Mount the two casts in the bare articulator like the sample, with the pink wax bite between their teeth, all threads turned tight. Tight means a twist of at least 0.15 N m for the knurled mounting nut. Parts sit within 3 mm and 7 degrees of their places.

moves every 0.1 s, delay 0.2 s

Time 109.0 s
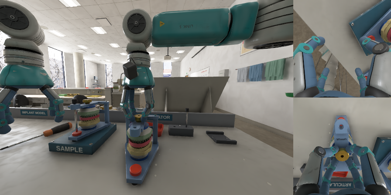C506 R496521315500600500446500584025t500481624i520500624m500519624r481500623e567467301 L429520308500600500490500599096t500555623i554500623m500446623r445500623e377448261

R500499499500557500500m501492497
R500499499500557500500
R500499500500557500500
R500499500500557500500
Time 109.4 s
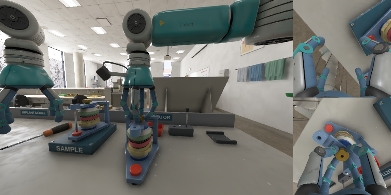C506 R496521315500600500526500597025t500481624i520500624m500519624r481500623e567465301 L429520308500600500490500599096t500555623i554500623m500446623r445500623e377448261

R500499500499557500500e499491498
R500499500499557500500
R500500499500557500500t500507497i492500497m501492497
R500499499500557500500
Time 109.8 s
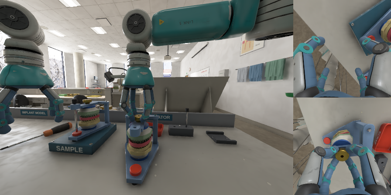C506 R496521315500600500589500545025t500481624i520500624m500519624r481500623e566462300 L429520308500600500490500599096t500555623i554500623m500446623r445500623e377448261

R500499499500557500500
R500500499500557500500
R500500499500557500500
R500499499499556500500
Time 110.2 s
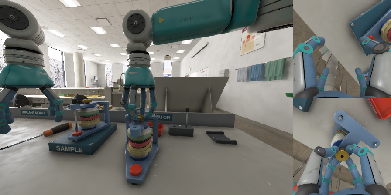C506 R496521315500600500593500464025t500481624i520500624m500519624r481500623e566459300 L429520308500600500490500599096t500555623i554500623m500446623r445500623e377448261

R500500500499556500500
R500500499500557500500
R501500499500558500500m501490496e497488496
R501500499499557500500m501490496r507500497
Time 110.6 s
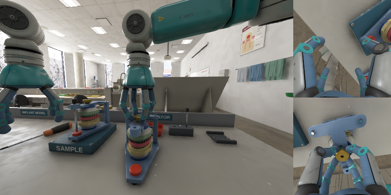C506 R496521315500600500536500407025t500481624i520500624m500519624r481500623e565456299 L429520308500600500490500599096t500555623i554500623m500446623r445500623e377448261

R500499499499557500500m501491497r506500498
R500499499500554500500m501491496r507500497
R500499499500534500500m501490496r508500497
R500498499500513500500
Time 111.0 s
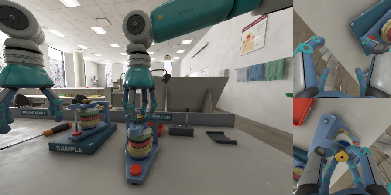C506 R496521315500600500464500407025t500481624i519500624m500519624r480500623e564451297 L429520308500600500490500599096t500555623i554500623m500446623r445500623e377448261

hold
hold
Rt500508497i491500496m501487495r511500496
R500499499500502500500t500513494i484500492m500480490r518500491
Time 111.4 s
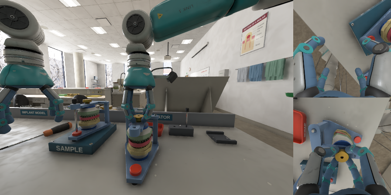C506 R496521315500600500430500428025t500481624i518500624m500519624r480500623e564449296 L429520308500600500490500599096t500555623i554500623m500446623r445500623e377448261

R500499499500511500500t500519490i476500486m500472484r526500486
R500499499500521500500i475500486m500472483r526500485
R500499499500526500500
R500499499500525500500i476500486m500473484
R500499499500516499500r525500486
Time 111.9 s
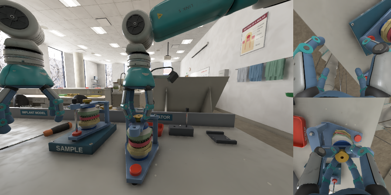C506 R496521315500600500420500439023t500482624i518500623m500519624r481500623e563449296 L429520308500600500490500599096t500555623i554500623m500446623r445500623e377448261

hold
hold
hold
hold
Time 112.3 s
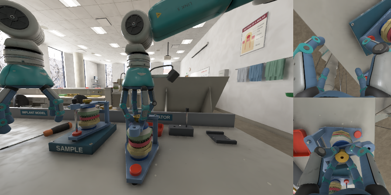C506 R496521315500600500409500459023t500482624i518500623m500519624r481500623e562447295 L429520308500600500490500599096t500555623i554500623m500446623r445500623e377448261

R500500499
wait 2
R500500499500497500500t500510495i487500494m500485493r514500494
R500499499500493500500t500501500i499500500m500499500r501500500
R500499499500494500500t500498500i501500500m500501500r499500500
Rt500497500i503500500m500503500r497500500
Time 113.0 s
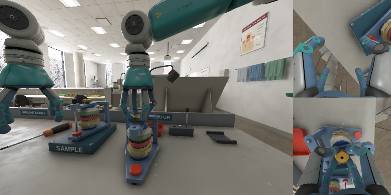C506 R496521315500600500411500455024t500482624i518500623m500519624r481500623e562447295 L429520308500600500490500599096t500555623i554500623m500446623r445500623e377448261

Rt500496499i503500499m500503499r497500499
Rt500493499i507500499m500508499r493500499
Rt500495500i506500500m500506499r494500500
Rr497500500
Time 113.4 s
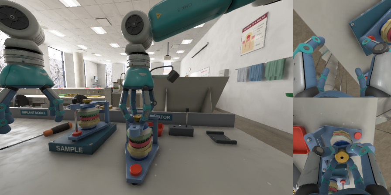C506 R496521315500600500412500452029t500479624i521500623m500521624r478500623e563448295 L429520308500600500490500599096t500555623i554500623m500446623r445500623e377448261

Rt500499500m500501500
hold
R500497499
R500494499t500504500i497500500m500496500r504500500
R501487500t500505499i493500498m500493498r506500499
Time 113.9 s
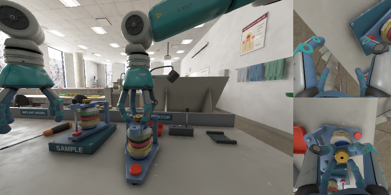C506 R496521315500600500412500452040t500474623i526500623m500527623r474500623e563448295 L429520308500600500490500599096t500555623i554500623m500446623r445500623e377448261

R503481501t500503500i497500500m500496500r502500500
R512476508500499500500t500505498i492500497m500492497r507500498
R523475516500497500500t500510496i486500494m500486494r514500494
R534479525500496501500t500499501i501500501m500501501r500500501
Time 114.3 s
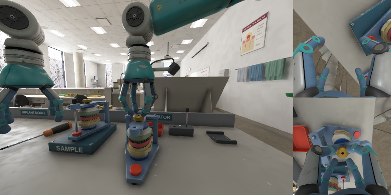C506 R496517315500600500412500452031t500478623i522500622m500522623r477500623e563446295 L429520308500600500490500599096t500555623i554500623m500446623r445500623e377448261

R542484530500496500500m500505502r496500502
R545487532500496500500
R545489532500495500500
R545490532500495500500
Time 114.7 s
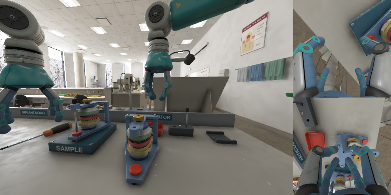C506 R510508325500600500415500448025t500480623i518500622m500518622r482500622e574444294 L429520308500600500490500599096t500555623i554500623m500446623r445500623e377448261

R545491533501495499500
R545494532501496499500
R543498530500496500500
R534507524500497500500
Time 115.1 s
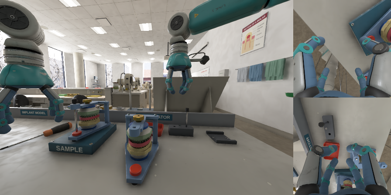C506 R531504341500600500419500441032t500477624i522500623m500522623r478500623e585447293 L429520308500600500490500599096t500555623i554500623m500446623r445500623e377448261

R522514516501497500500
R510511507
R503503502
R500499499
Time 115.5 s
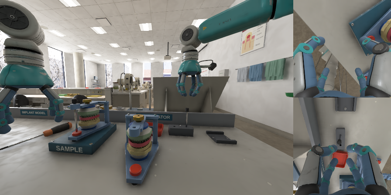C506 R544507350500600500422500438032t500477624i522500623m500522623r478500623e590451294 L429520308500600500490500599096t500555623i554500623m500446623r445500623e377448261

hold
R500500499
R500510500
R500521501
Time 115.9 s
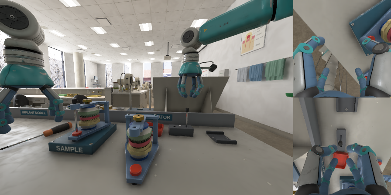C506 R545509350500600500422500437032t500477624i522500623m500522623r478500623e591452294 L429520308500600500490500599096t500555623i554500623m500446623r445500623e377448261

R500527502
R500527502e497510505
R500522501
R499516499
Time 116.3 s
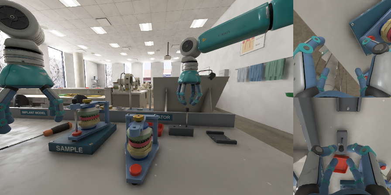C506 R545518351500600500422500437032t500477624i522500623m500522623r478500623e591456295 L429520308500600500490500599096t500555623i554500623m500446623r445500623e377448261

R500508498
R500502499
hold
Rt500506499i495500500m500497500r504500500
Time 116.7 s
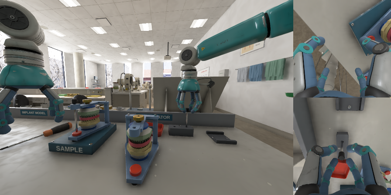C506 R545525351500600500422500437032t500477624i522500623m500522623r478500623e590458296 L429520308500600500490500599096t500555623i554500623m500446623r445500623e377448261

Rm500496500r505500500
R500498499t500506500i494500500m500496500
Rt500505500i494500500m500496500r505500500
Rt500505500i494500500m500496500r505500500
Rt500505500i494500500m500496500r505500500
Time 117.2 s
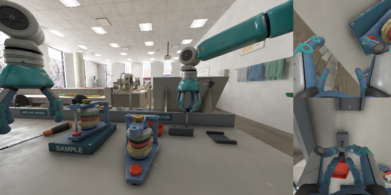C506 R545525352500600500422500437024t500482623i518500623m500519623r481500623e590458296 L429520308500600500490500599096t500555623i554500623m500446623r445500623e377448261

Rt500505500i494500499m500495500r505500500
Rt500505500i494500499m500495500r505500500
Rt500505500i494500500m500495500r506500500
Rt500501499i497500499m500498499r503500499
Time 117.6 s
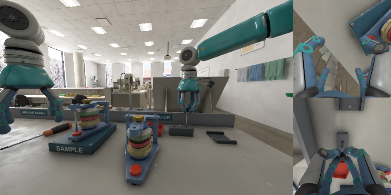C506 R545525351500600500422500437014t500488623i512500624m500515623r486500623e590458296 L429520308500600500490500599096t500555623i554500623m500446623r445500623e377448261

Rt500507496i489500493m500489494r512500493
Rt500513491i480500486m500480487r520500486
Rt500516489i475500482m500476484r525500482
Rt500515490i477500484r524500484
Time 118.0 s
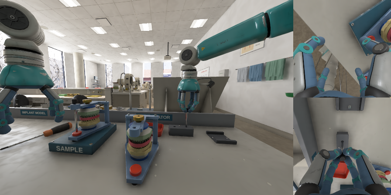C506 R545525352500600500422500437011t500490623i511500624m500514623r488500624e590458296 L429520308500600500490500599096t500555623i554500623m500446623r445500623e377448261

hold
Rt500514491
hold
R500496499
R500486499
R499473498
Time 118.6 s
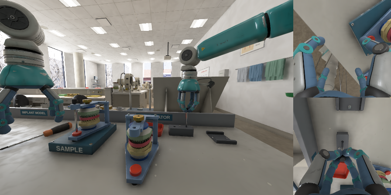C506 R545525351500600500422500437008t500492622i509500623m500513623r488500623e590458296 L429520308500600500490500599096t500555623i554500623m500446623r445500623e377448261

R492463491
R484459482
R473462470
R464469461
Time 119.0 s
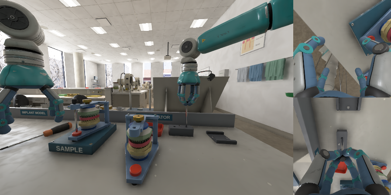C506 R543515350500600500422500437008t500492622i509500623m500513623r488500623e590454295 L429520308500600500490500599096t500555623i554500623m500446623r445500623e377448261

R460475457499499500500
R459477456
R459478456500499500500
R459478455
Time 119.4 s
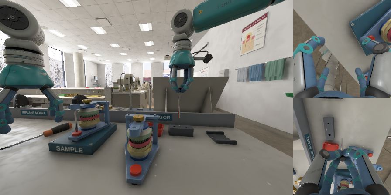C506 R531503338500600500422500437008t500492622i509500623m500513623r488500623e587445292 L429520308500600500490500599096t500555623i554500623m500446623r445500623e377448261

R459478455
R459480456499499500500
R460484458
R464490462
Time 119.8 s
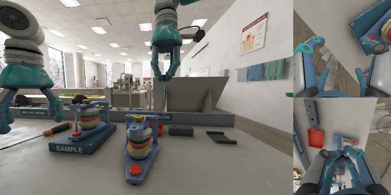C506 R511493317500600500423500436008t500492622i509500623m500513623r488500623e578437289 L429520308500600500490500599096t500555623i554500623m500446623r445500623e377448261

R475502472
R486512484
R494511493
hold
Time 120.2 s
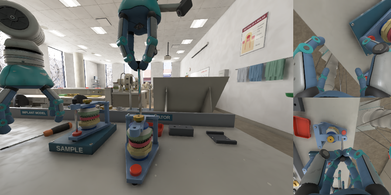C506 R497489303500600500423500436008t500492622i509500623m500513623r488500623e567432287 L429520308500600500490500599096t500555623i554500623m500446623r445500623e378448261

R500499499t500513492i478501485r524501484
hold
hold
hold
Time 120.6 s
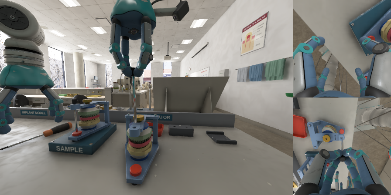C506 R495493300500600500423500436008t500492622i509500623m500513623r488500623e566433287 L429520308500600500490500599096t500555623i554500623m500446623r445500623e377448261

R502502500
R503505501i478501485m499477485r524501484
R502506501i478501485m499477485r524501484e501500500
R501505500i478501485m499477485r524501484
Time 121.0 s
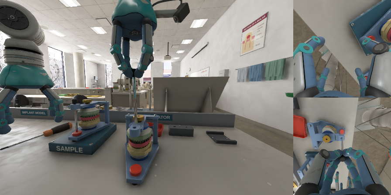C506 R495494300500600500423500436008t500492622i509500623m500513622r488500623e566433288 L429520308500600500490500599096t500555623i554500623m500446623r445500623e377448261

R500505499i478501485m499477485r524501484
R500505499i478501485m499477485r524501484
R500505499i478501485m499477485r524501484
Ri478501485m499477485r524501484
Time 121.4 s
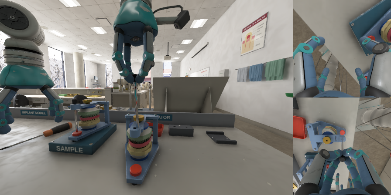C506 R495496301500600500423500436008t500492622i509500622m500513622r488500623e566433288 L429520308500600500490500599096t500555623i554500623m500446623r445500623e377448261

Ri478501485m499477485r524501484
Ri478502485m499477485r524502484
R501503499i478502485m499477485r524502484
R501499499i478502485m499477485r524502484
R501493499i478502485m499477485r524502483
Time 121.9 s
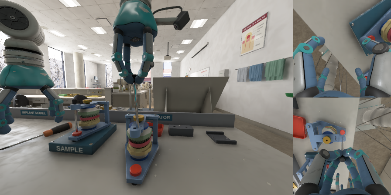C506 R495496301499600500423500436008t500492622i509500622m500513622r488500623e566434288 L429520308500600500490500599096t500555623i554500623m500446623r445500623e377448261

R501489500i478502486m499477485r524502484
R500487499i478502486m499477485r524502484
R500491499i478502485m499477485r524502484
Ri478502485m499477485r524502483
